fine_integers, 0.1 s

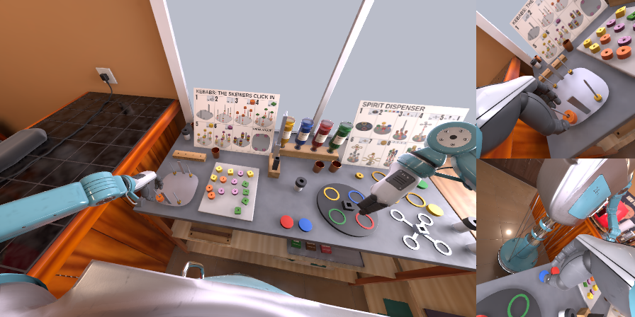R 347 -313 202, 0 0 -100, -59 81 0, 10, tips 15 29 124, 16 65 125, 6 44 74. L 369 372 74, 0 0 -100, -100 0 0, 36, tips 15 -19 125, 21 -71 126, 4 -70 125. Base. Head 9 49. Camera 111 12 621, 65 10 -75, 15 -99 0
34707,-31310,20217,-9740,29867,-17,1021,1532,2894,12438,1552,6462,12547,612,4368,7448,36878,37181,7447,-22229,22193,48,3581,1489,-1931,12464,2135,-7056,12567,418,-6969,12523,0,0,0,1489,8492

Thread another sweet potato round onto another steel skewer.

34717,-31310,20219,-9740,29867,-19,1036,1448,2897,12485,1486,6485,12585,605,4362,7392,36988,37095,11147,-22237,22219,63,4964,1489,-1431,12464,2137,-7865,12484,420,-7826,12517,1,-1,0,1505,8498
